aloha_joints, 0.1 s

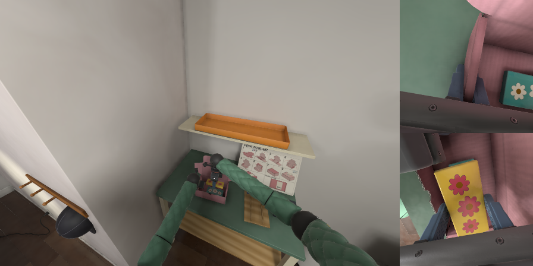R joints 45 20 -58 80 46 -93 -29, 826 -52 111, 0 0 -100, 97 -25 0, 57. L joints 19 2 -19 81 5 -67 5, 864 66 25, 50 -12 -86, -24 -97 0, 9. Torso joints 926. Base. Camera 155 5 909, 86 6 -51, 7 -100 0
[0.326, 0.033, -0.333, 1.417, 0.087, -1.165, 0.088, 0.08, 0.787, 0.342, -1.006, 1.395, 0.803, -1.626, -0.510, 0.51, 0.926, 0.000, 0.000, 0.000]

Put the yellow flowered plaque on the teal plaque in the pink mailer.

[0.319, 0.034, -0.332, 1.417, 0.085, -1.143, 0.090, 0.00, 0.787, 0.343, -1.006, 1.395, 0.803, -1.626, -0.510, 0.47, 0.925, 0.000, 0.000, 0.000]
